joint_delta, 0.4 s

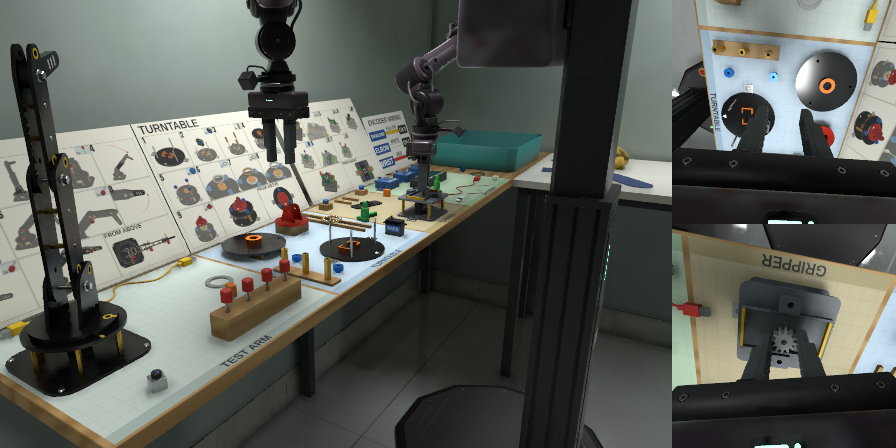R joints 64 39 -105 118 -71 -32 152, 282 -119 78, -1 -1 -100, -26 97 0, 26. L joints 110 73 -124 118 -74 -2 43, 383 333 214, -1 0 -100, 100 0 -1, 34. Torso joints 832. Base. Camera -246 1094 387, 53 -79 -30, -84 -55 -1

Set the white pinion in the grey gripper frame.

R491497496486513494486474 L500499500499500500500500 B500500500
